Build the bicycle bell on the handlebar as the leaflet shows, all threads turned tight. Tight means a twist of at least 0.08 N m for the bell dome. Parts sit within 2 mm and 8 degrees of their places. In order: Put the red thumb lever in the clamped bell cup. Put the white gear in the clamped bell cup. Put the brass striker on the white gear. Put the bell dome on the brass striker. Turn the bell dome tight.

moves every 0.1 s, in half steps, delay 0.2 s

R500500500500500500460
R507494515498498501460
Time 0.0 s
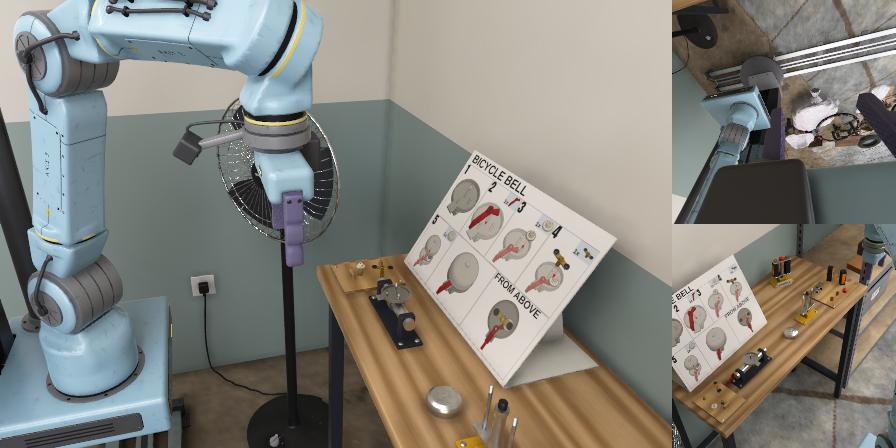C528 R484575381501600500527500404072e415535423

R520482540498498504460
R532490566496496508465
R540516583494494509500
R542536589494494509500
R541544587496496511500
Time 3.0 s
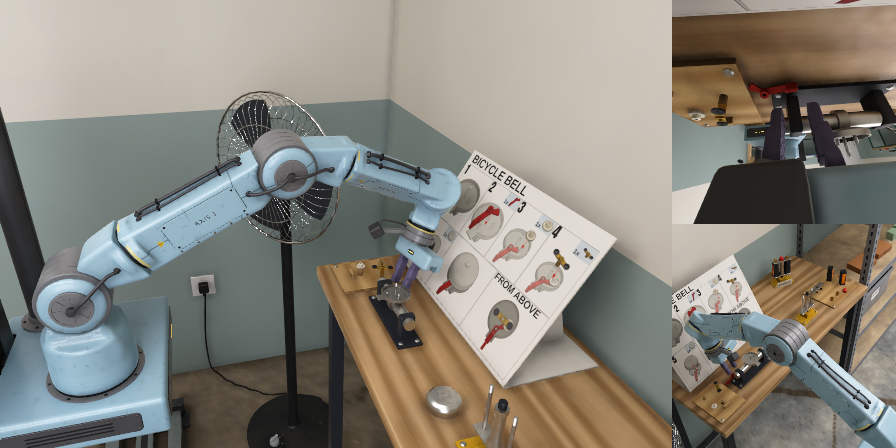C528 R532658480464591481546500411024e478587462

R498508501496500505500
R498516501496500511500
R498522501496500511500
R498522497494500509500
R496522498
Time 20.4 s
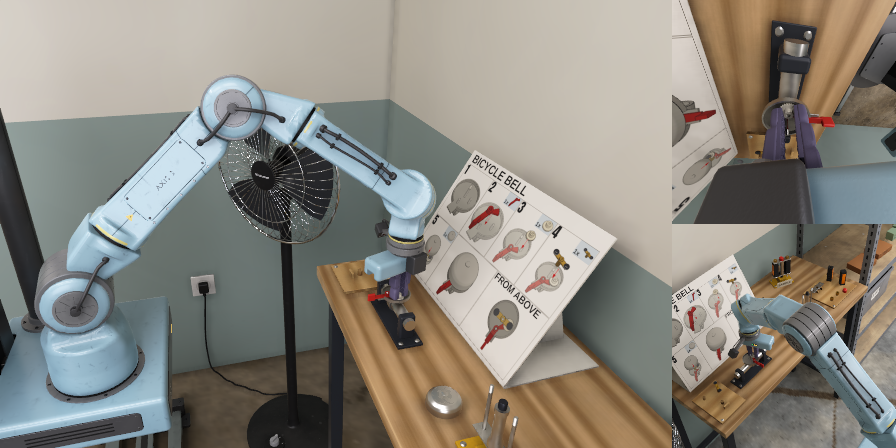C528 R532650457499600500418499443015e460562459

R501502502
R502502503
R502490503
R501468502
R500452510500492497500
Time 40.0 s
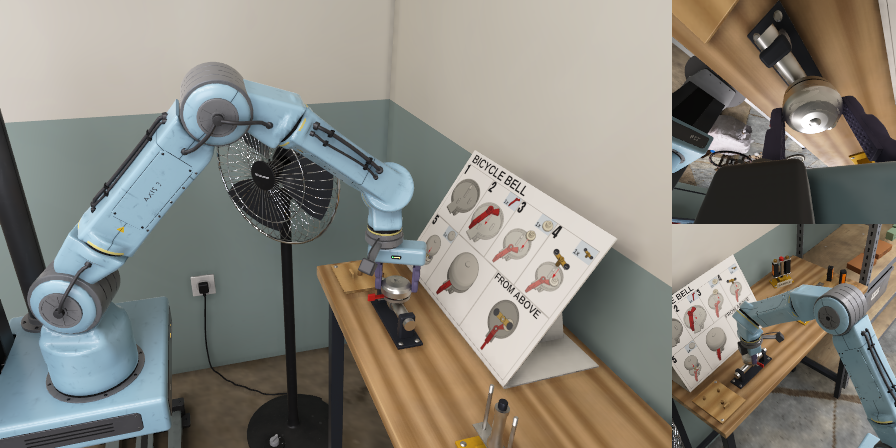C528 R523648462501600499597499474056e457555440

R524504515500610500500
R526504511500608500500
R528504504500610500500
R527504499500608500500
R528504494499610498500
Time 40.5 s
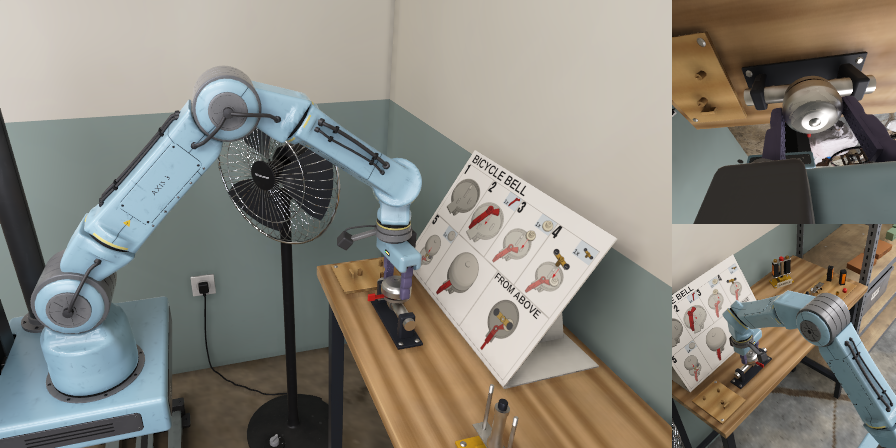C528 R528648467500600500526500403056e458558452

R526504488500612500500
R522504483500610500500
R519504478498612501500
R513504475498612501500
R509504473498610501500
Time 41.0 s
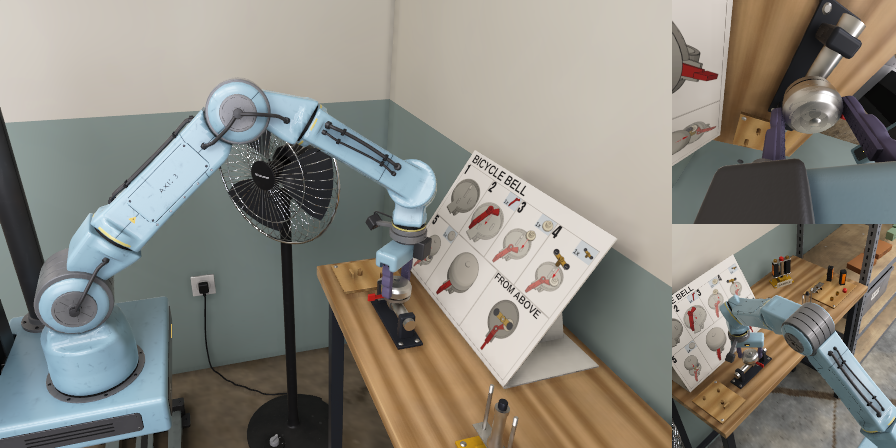C528 R534648466500600501432500427056e461563460

R503504470498612501500
R498504471498612501500
R491504472498612501500
R486504475498612501500
R483504478498610501500
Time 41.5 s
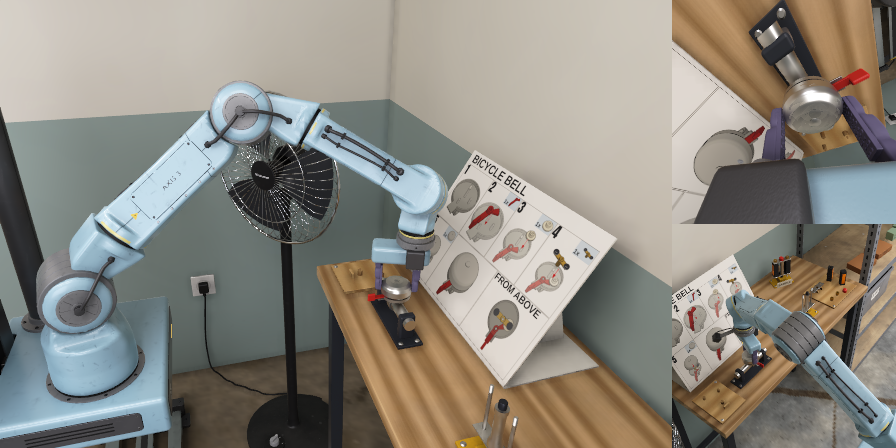C528 R537648459500600501402500521056e462567466

R486504485498576501500
R492504493500534500500
hold
hold
R499504498498500501516
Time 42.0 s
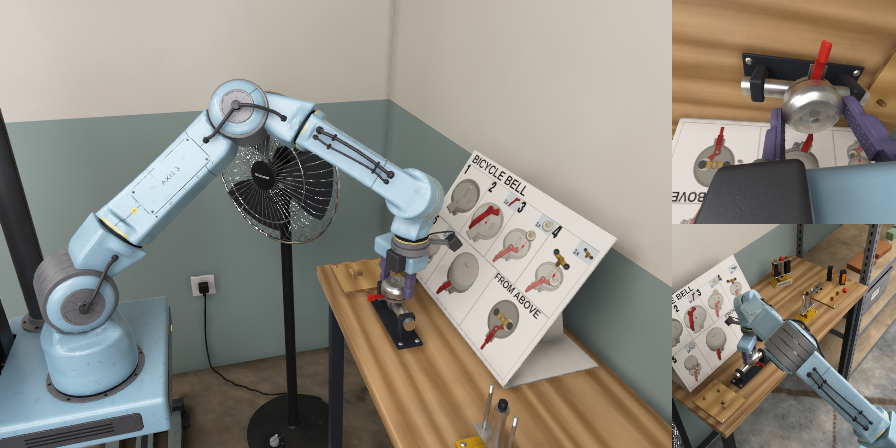C528 R534648455500600501444499583056e460568473

hold
hold
hold
hold
R507494500500484500500
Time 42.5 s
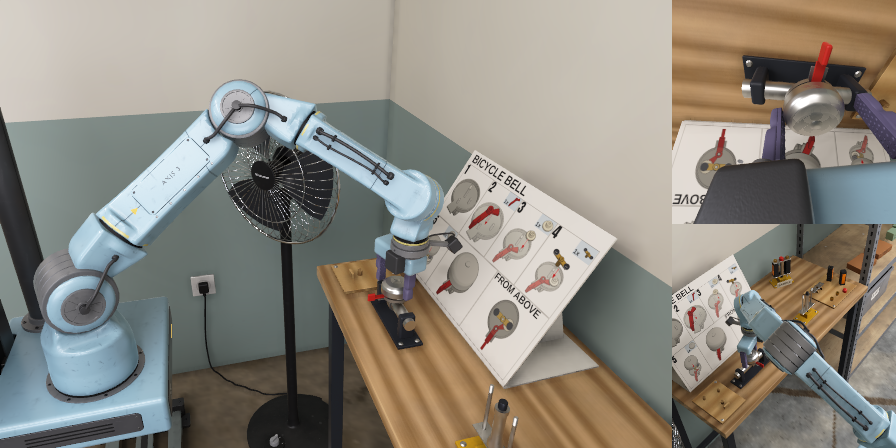C528 R533649454500600500445500583072e460568473

R517488499500462500500
R522488509500432500500
R521494521500404500500
R516498531500388500500
R507500532500386500500
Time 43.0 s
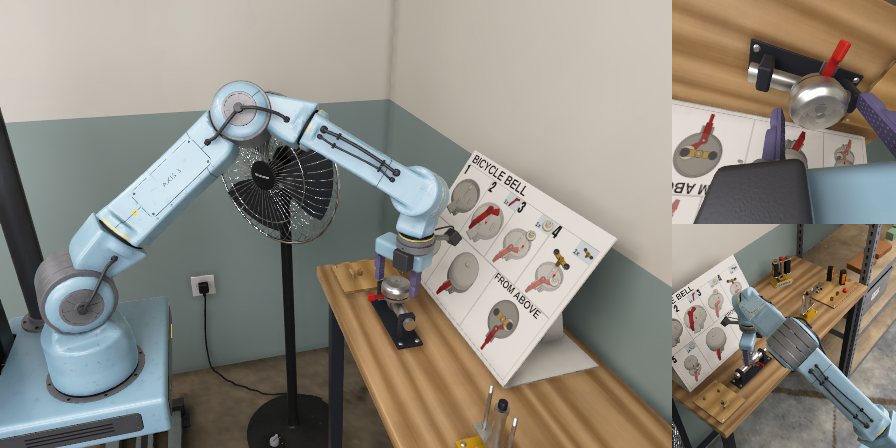C528 R536647455500600500424500565072e461568470

R499500536500384500500
R494500535501384502500
R487500532501384502500
R481500527502386499500
R474500522502386499500
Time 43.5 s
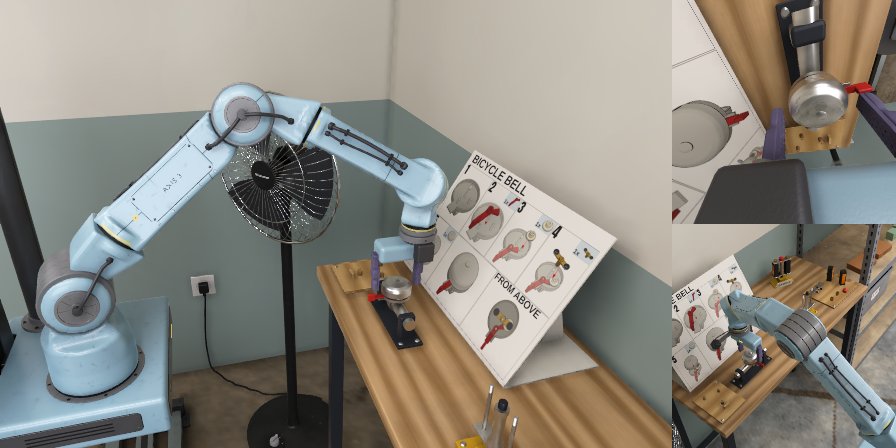C528 R538647464500600500407500463072e462566463

R469500516500386500500
R467500510500384500500
R464500502500386500500
R465500494500386500500
R468498487500382500500
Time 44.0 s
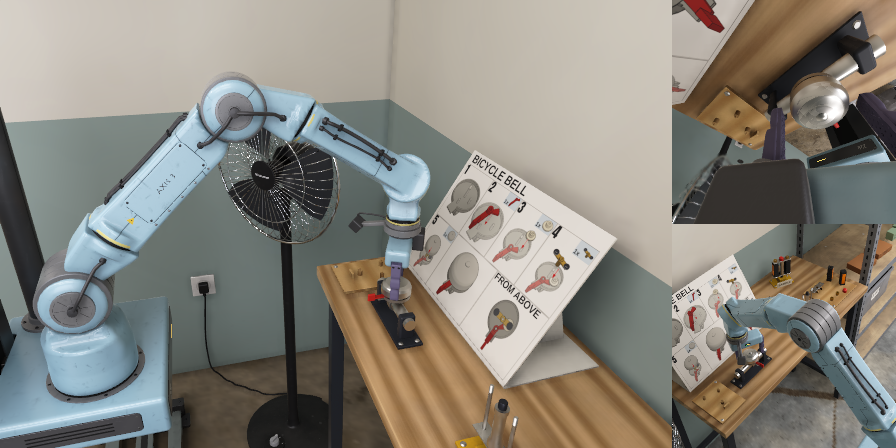C528 R531647469500600500490501401072e459560455

R473500481500386500500
R477500477500390500500
R482500473500392500500
R489500468500394500500
R496500468500396500500
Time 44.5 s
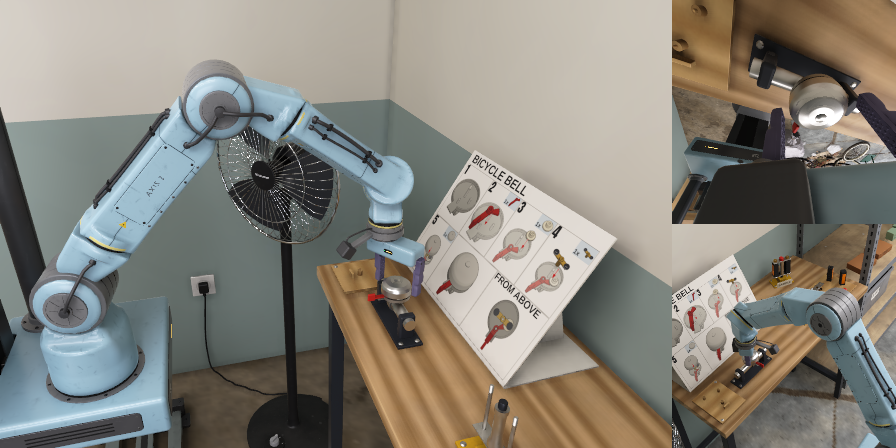C528 R523647466500600500582500443072e456555444

R501500469500394500500
R507500470501396502500
R512500473501400502500
R517500477500404500500
R519504485500422500500
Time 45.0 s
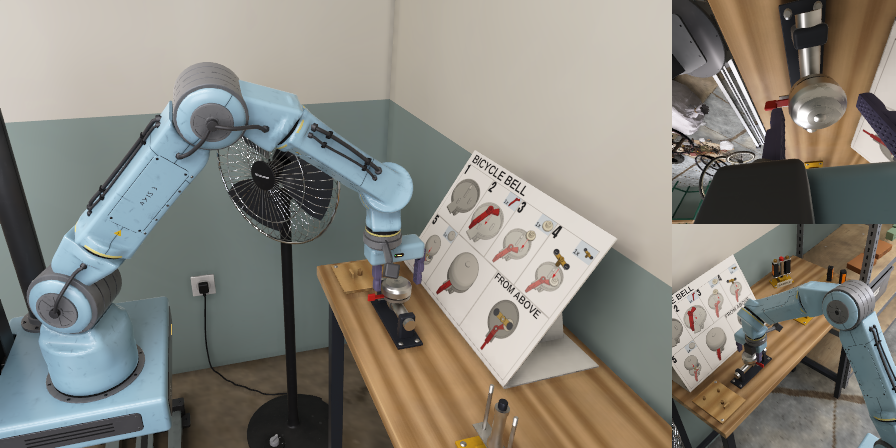C528 R522647457500600500592500539072e456555432

R518508497502446499500
R511508502500468500500
R507502502500484500478
R502500503500494500500
hold
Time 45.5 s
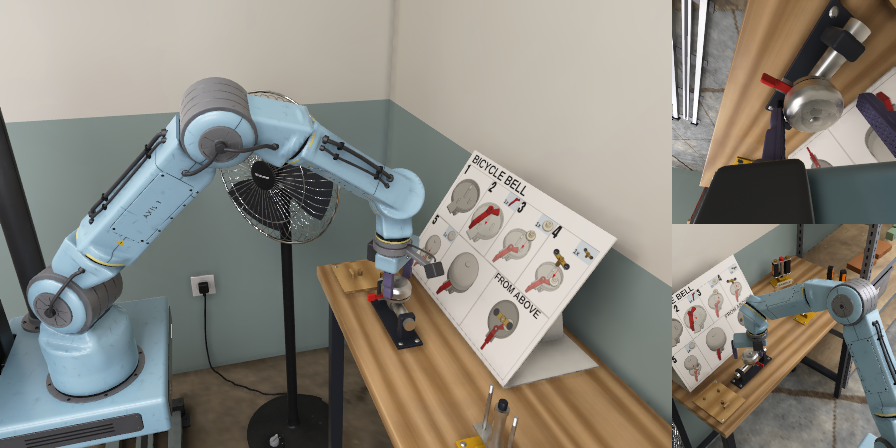C528 R526648454500600500551500586072e460559426

hold
hold
hold
R500500503500504500500
R494502509500540500490
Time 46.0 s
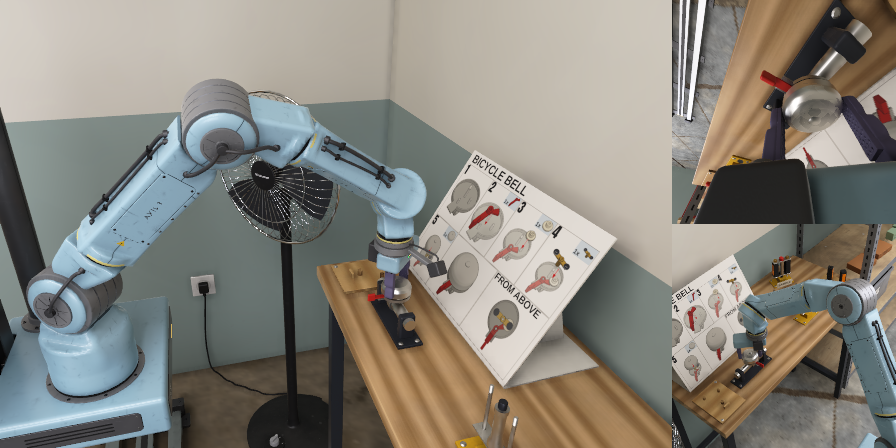C528 R526648454500600500549500587057e460559425

R487502515500580500500
R486502521500602500500
R488502524500606500500
R493502528500606500500
R499502528500608500500
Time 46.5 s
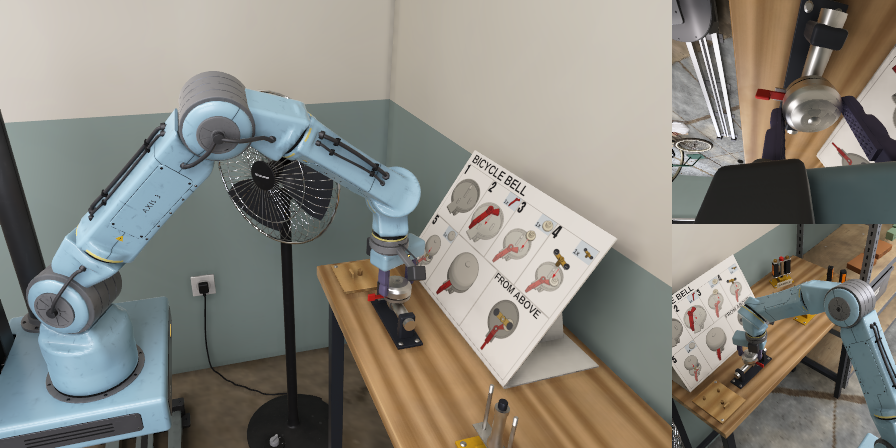C528 R524648456500600500584500554056e458557430

R503502530500612500500
R509502528500610500500
R515502526500610500500
R520502523500612500500
R525502519500614500500
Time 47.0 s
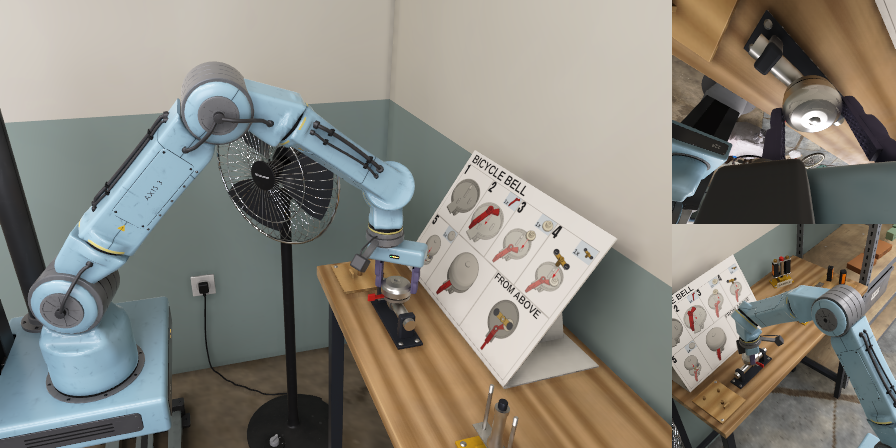C528 R523648463500600500590500457056e457556442

R528502514500618500500
R529502508500616500500
R530502503500616500500
R529502495499616498500
R527502489499616498500
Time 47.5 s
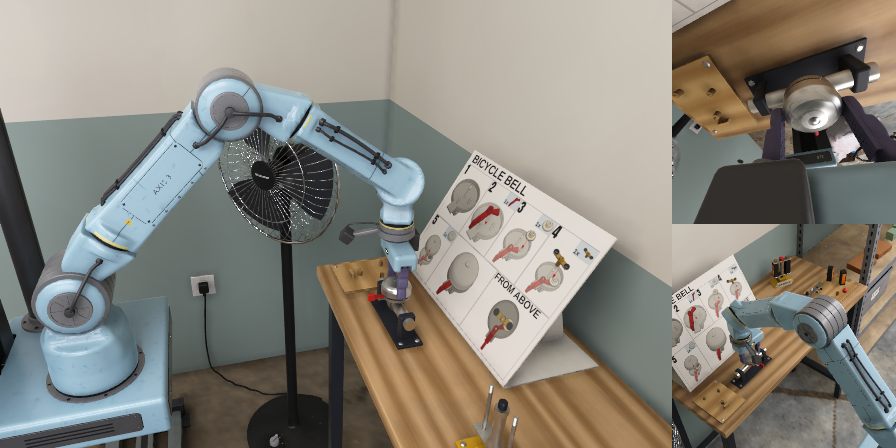C528 R529648467500600500506500400056e459559453

R523502485499616498500
R520502480500618500500
R515502476498618501500
R508502474498616501500
R502502473498616501500
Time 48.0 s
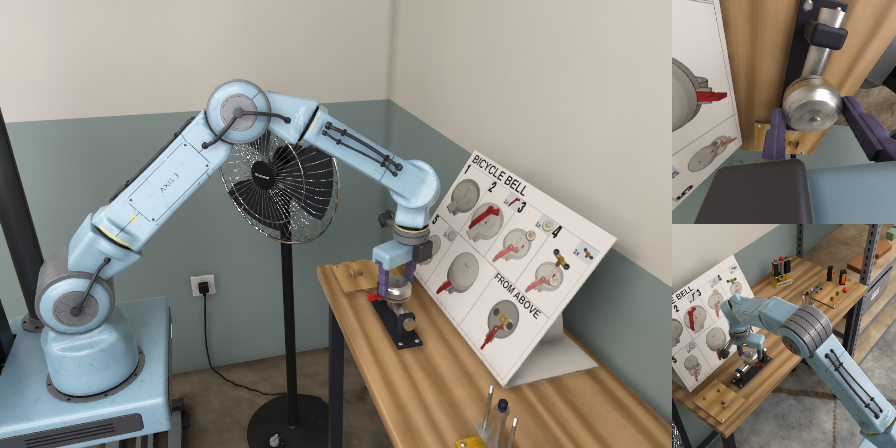C528 R536648464500600501415501448056e461564462

R497502472498616501500
R491502474498616501500e495514539
R486502478498612501500
R485502484498594501500
R491502492498552501500
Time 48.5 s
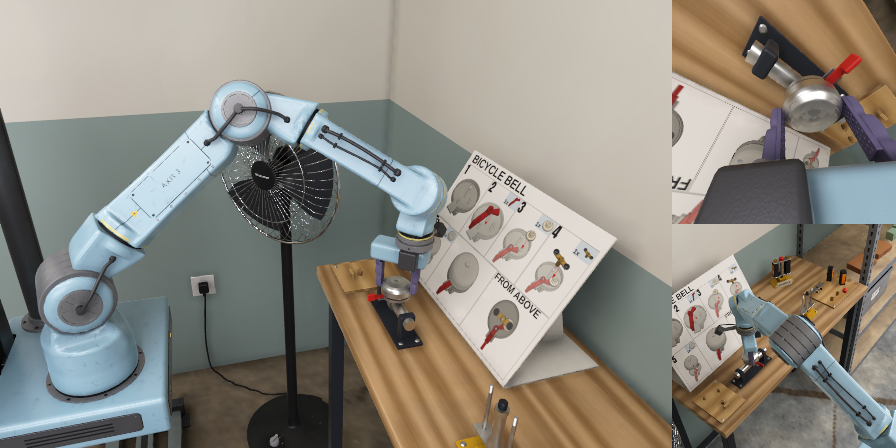C528 R536648457501600501414500552056e461568470

hold
R500502500500502500500
hold
hold
R501502502500498500516
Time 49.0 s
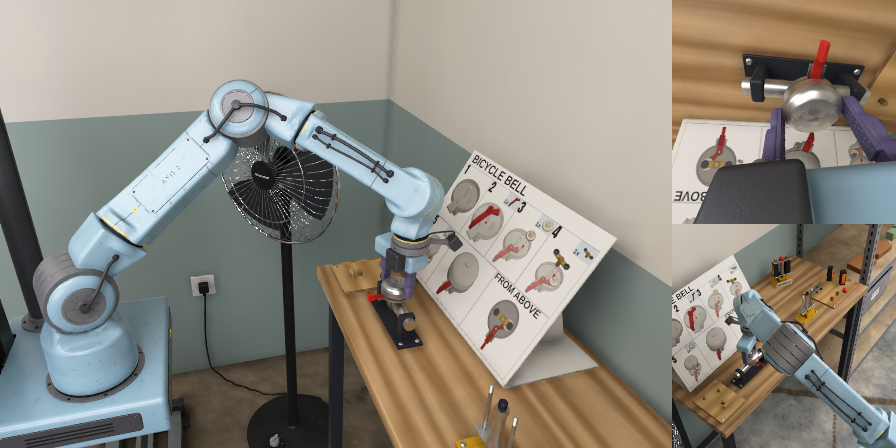C528 R534648455500600500445500584056e460569474

hold
hold
hold
R503498500500492500500
R512494499500472500500
R518490501500446500500
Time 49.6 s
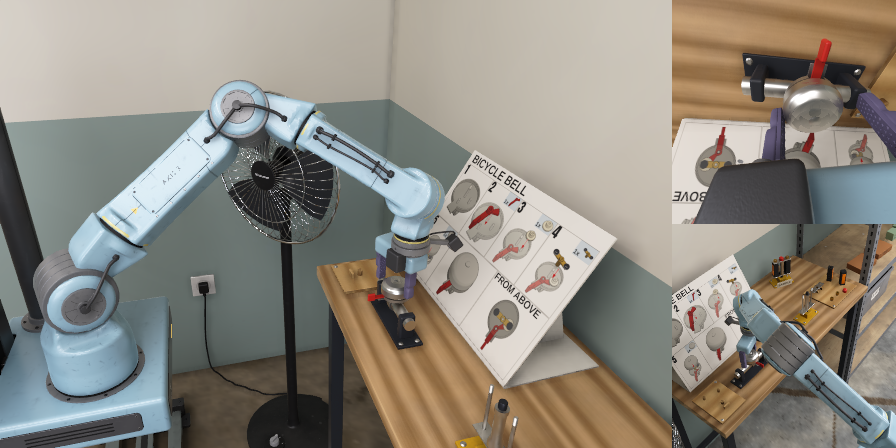C528 R534648455500600500445500583072e460569474

R521494511500414500500
R517498525500394500500
R513500533501386502500
R504500535501386502500
R497500535500384500500
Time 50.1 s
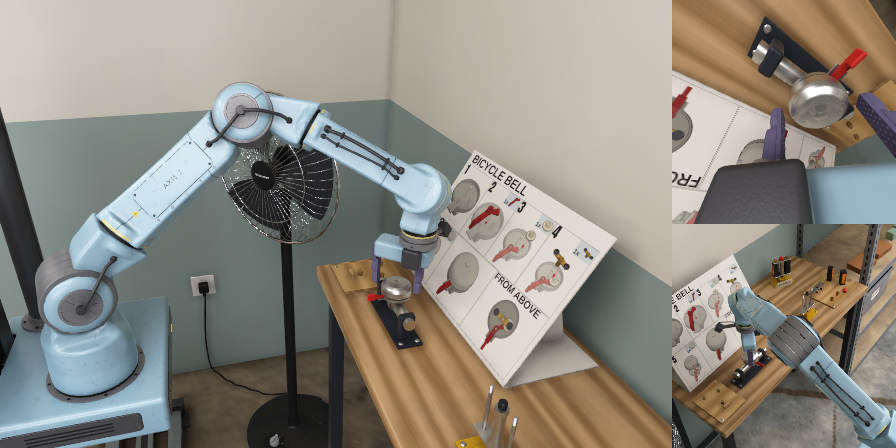C528 R538647457500600500406500535072e462568468

R490498533502384499500
R482500529500384500500
R475500524500386500500
R470500520500386500500
R468500511501386502500
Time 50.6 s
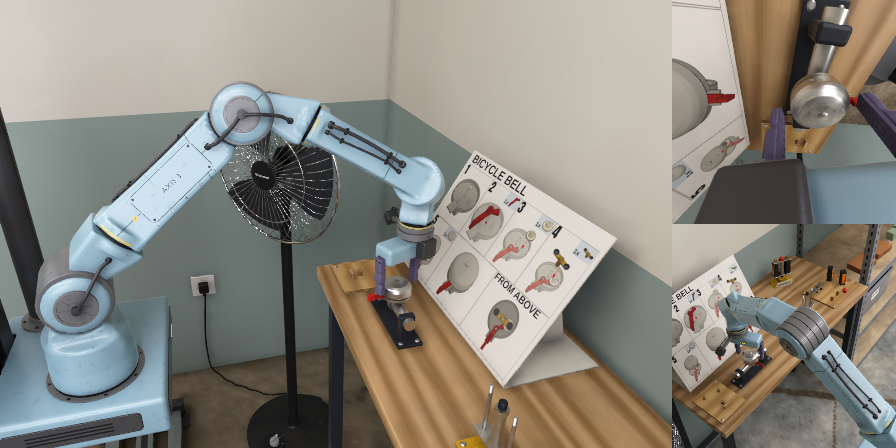C528 R537647466500600500425500434072e462564462

R466500505501384502500
R466498498500384500500
R466500491500386500500
R469500483500386500500
R476500478500390500500
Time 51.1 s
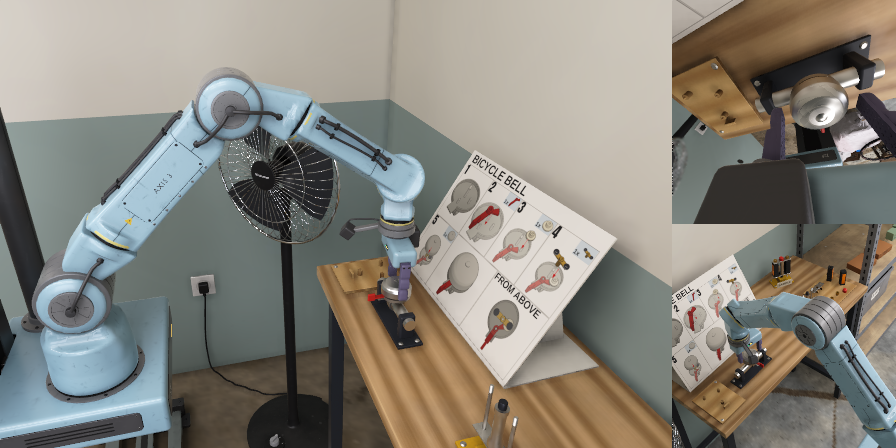C528 R528647469500600500524500403072e458558453

R481498475502392499500
R487500470501392502500
R493500468500392500500
R500500470500394500500
R504500469500394500500
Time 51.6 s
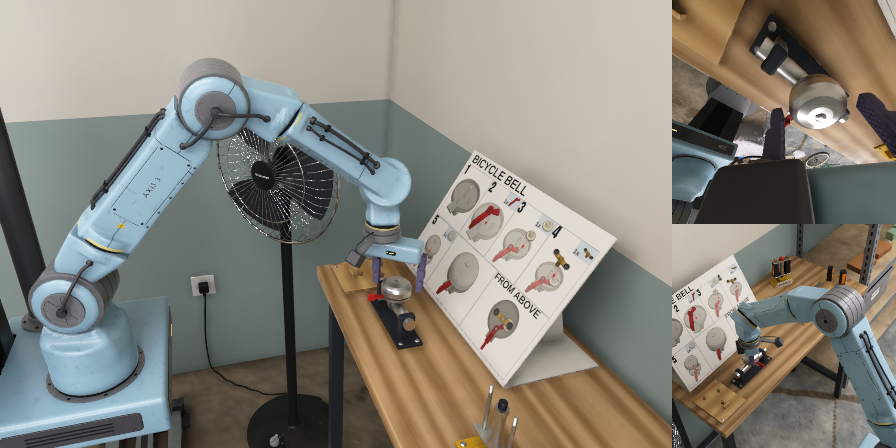C528 R522647463500600500596500472072e455554441

R510500470501396502500
R515500473501398502500
R518502481502412499500
R520508493502436499500
R514508502500462500500
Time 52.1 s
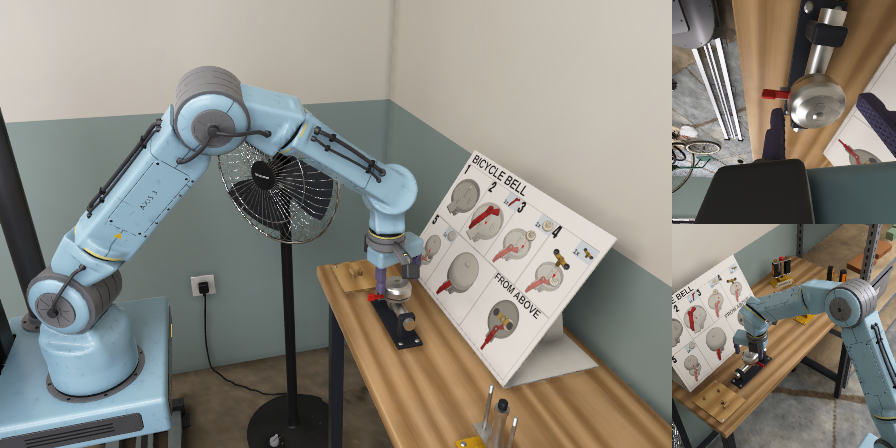C528 R523647455500600500576500565072e457556429

R510506503500480500500
R504500502500490500478
hold
hold
hold
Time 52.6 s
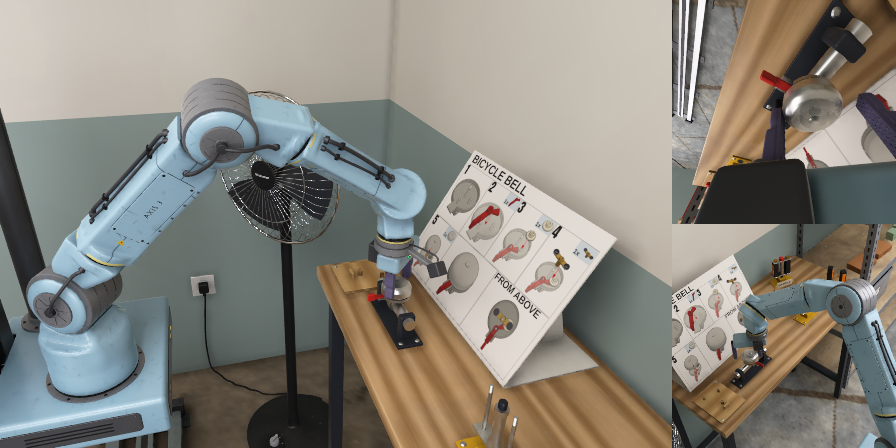C528 R526648454500600500549500587070e460559426

hold
hold
R496500508500524500500
R488500514500566500490
R485500519500596500500
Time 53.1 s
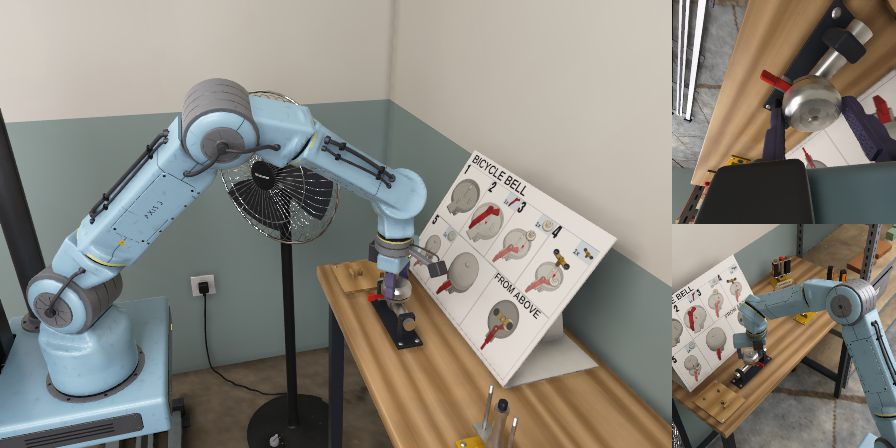C528 R526648454500600500548500588056e460559426

R487500525500604500500
R491500527500606500500
R497502530500608500500
R500502530500608500500
R507502530500610500500
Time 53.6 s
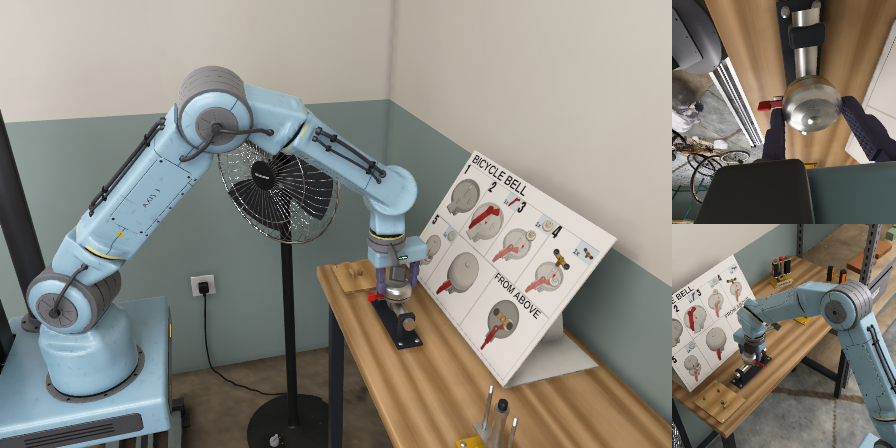C528 R523648458500600500597500525056e457556434

R512502529500610500500
R519502525500612500500
R523502523500616500500
R528502517500616500500
R530502513500616500500
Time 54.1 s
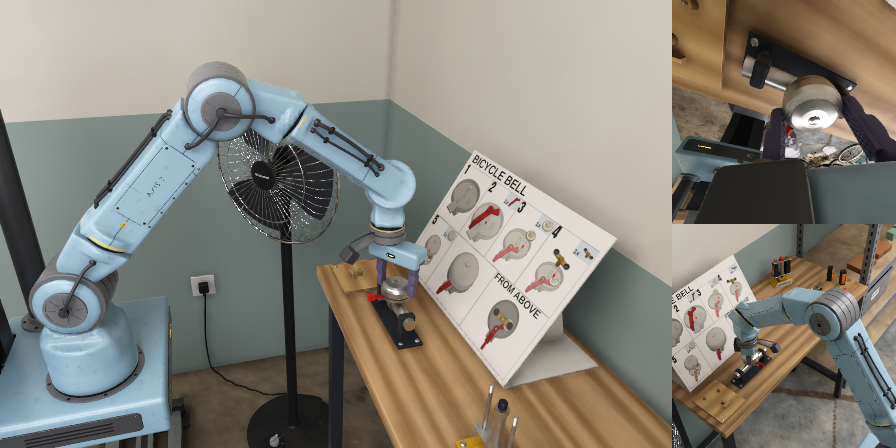C528 R525648465500600500571500430056e457556446

R531502504500614500500
R532502499499616498500
R530502493499614498500
R528502487499616498500
R523502480499616498500
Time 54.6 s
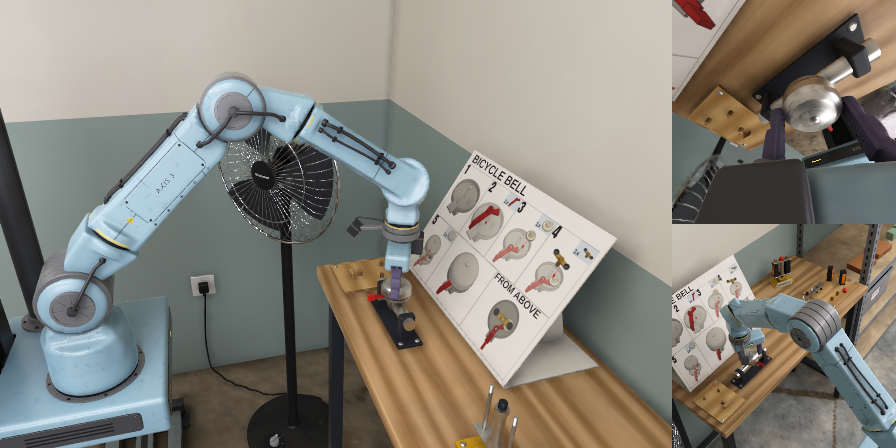C528 R531648467500600500472500404056e460561457

R517502477497616500500
R512502473497618500500
R507502472497618500500
R499502473498616501500
R494502472498618501500
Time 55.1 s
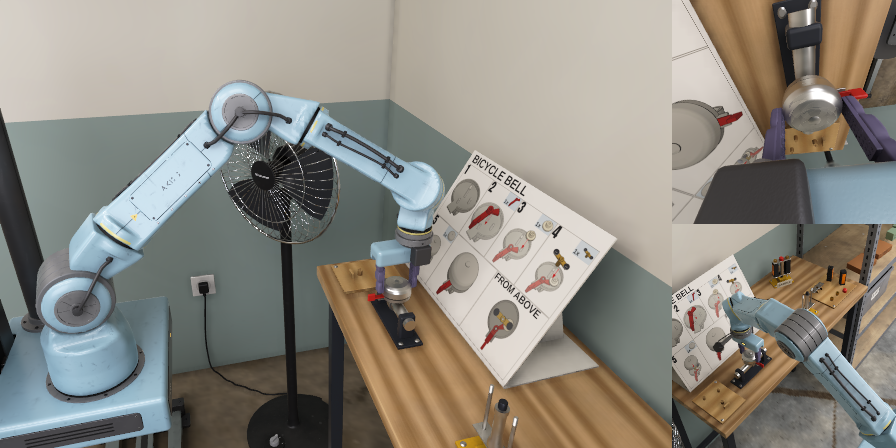C528 R537648462500600501402500480056e462566464

R487502477498614501500
R484502479498608501500
R489502488500572500500
R495502496500530500500
hold
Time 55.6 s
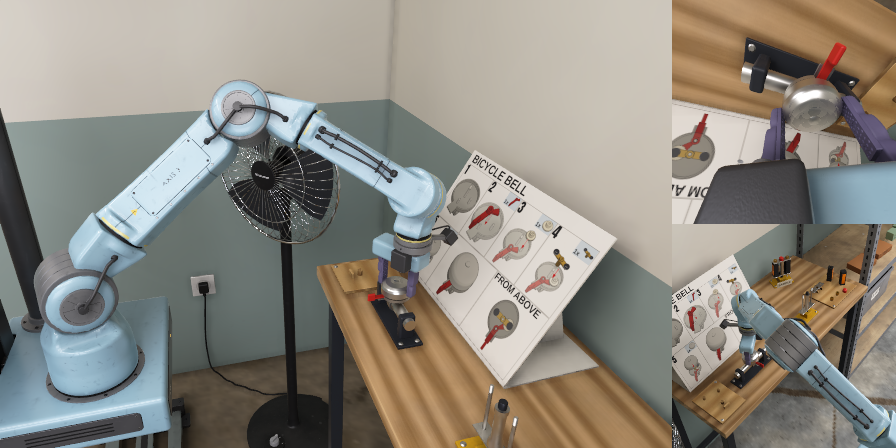C528 R534648455500600501434500575056e460568472

hold
R500502500500500500516
hold
hold
hold
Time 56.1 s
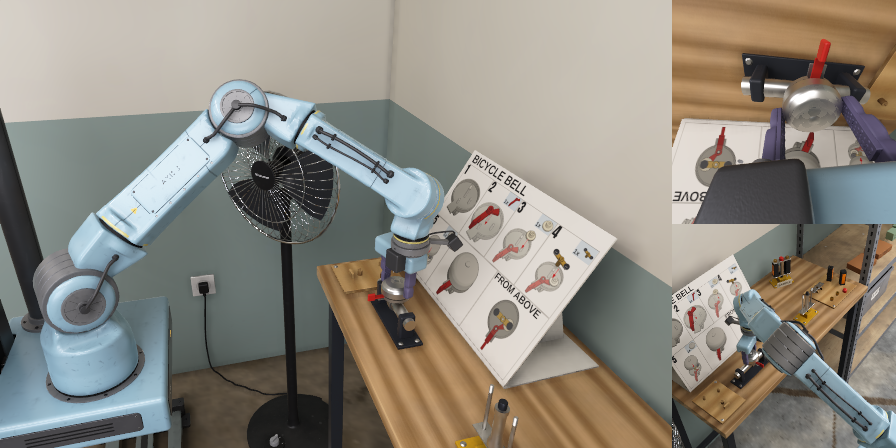C528 R534648455500600501445500583056e460569474

hold
hold
R504496499500490500500
R513492498500470500500
R520492503500444500500
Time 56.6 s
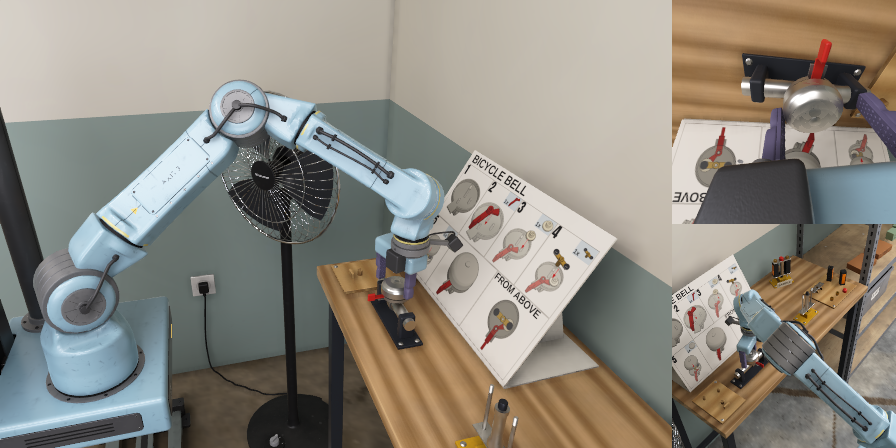C528 R534649455500600500444500583072e460569474

R521496517500412500500
R516498528500392500500
R510500533500384500500
R503500533500386500500
R495500534500386500500
